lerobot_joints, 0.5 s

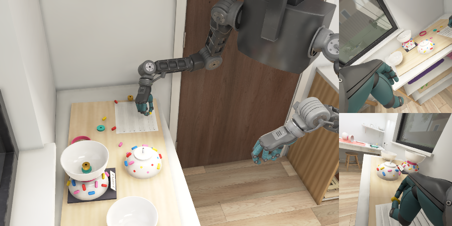R joints -19 13 31 107 65 -72 -38, 390 -383 80, 7 37 -93, 96 24 17, 1, tips 18 34 106, 19 57 108, 7 44 69, -10 41 62. L joints 32 51 -22 115 66 -79 -2, 518 242 313, 0 0 -100, -77 64 0, 40, tips 15 -19 125, 23 -74 125, 6 -74 125, -10 -40 66. Torso joints 458. Base. Camera 1408 492 1183, -62 -46 -63, -62 78 4
{"right_j1.pos": -18.6, "right_j2.pos": 12.9, "right_j3.pos": 31.1, "right_j4.pos": 107.1, "right_j5.pos": 64.7, "right_j6.pos": -71.6, "right_j7.pos": -38.3, "right_grip.pos": 1, "right_thumb_x.pos": 17.8, "right_thumb_y.pos": 34.1, "right_thumb_z.pos": 106.1, "right_index_x.pos": 18.6, "right_index_y.pos": 56.7, "right_index_z.pos": 107.7, "right_middle_x.pos": 6.6, "right_middle_y.pos": 43.8, "right_middle_z.pos": 69.5, "right_ring_x.pos": -9.8, "right_ring_y.pos": 41.2, "right_ring_z.pos": 61.7, "left_j1.pos": 31.7, "left_j2.pos": 51.3, "left_j3.pos": -22.4, "left_j4.pos": 115.2, "left_j5.pos": 66.4, "left_j6.pos": -78.9, "left_j7.pos": -2.3, "left_grip.pos": 42, "left_thumb_x.pos": 14.7, "left_thumb_y.pos": -19.2, "left_thumb_z.pos": 124.6, "left_index_x.pos": 23.3, "left_index_y.pos": -74.1, "left_index_z.pos": 125.4, "left_middle_x.pos": 6.1, "left_middle_y.pos": -74.5, "left_middle_z.pos": 124.8, "left_ring_x.pos": -10.2, "left_ring_y.pos": -40.3, "left_ring_z.pos": 66.2, "t1.pos": 458.2, "forward.pos": 0.0, "left.pos": 0.0, "turn_left.pos": 0.0}

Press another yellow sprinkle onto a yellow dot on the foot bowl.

{"right_j1.pos": -13.6, "right_j2.pos": 12.1, "right_j3.pos": 27.1, "right_j4.pos": 98.5, "right_j5.pos": 69.7, "right_j6.pos": -57.9, "right_j7.pos": -18.1, "right_grip.pos": 0, "right_thumb_x.pos": 17.8, "right_thumb_y.pos": 36.6, "right_thumb_z.pos": 105.2, "right_index_x.pos": 19.7, "right_index_y.pos": 53.3, "right_index_z.pos": 106.7, "right_middle_x.pos": 6.6, "right_middle_y.pos": 43.8, "right_middle_z.pos": 67.0, "right_ring_x.pos": -9.8, "right_ring_y.pos": 42.2, "right_ring_z.pos": 58.8, "left_j1.pos": 31.8, "left_j2.pos": 51.3, "left_j3.pos": -22.4, "left_j4.pos": 115.2, "left_j5.pos": 66.4, "left_j6.pos": -79.0, "left_j7.pos": -2.3, "left_grip.pos": 41, "left_thumb_x.pos": 14.7, "left_thumb_y.pos": -19.5, "left_thumb_z.pos": 123.9, "left_index_x.pos": 23.3, "left_index_y.pos": -74.3, "left_index_z.pos": 125.5, "left_middle_x.pos": 6.0, "left_middle_y.pos": -74.7, "left_middle_z.pos": 124.9, "left_ring_x.pos": -10.3, "left_ring_y.pos": -40.3, "left_ring_z.pos": 65.7, "t1.pos": 457.6, "forward.pos": 0.0, "left.pos": 0.1, "turn_left.pos": 0.0}
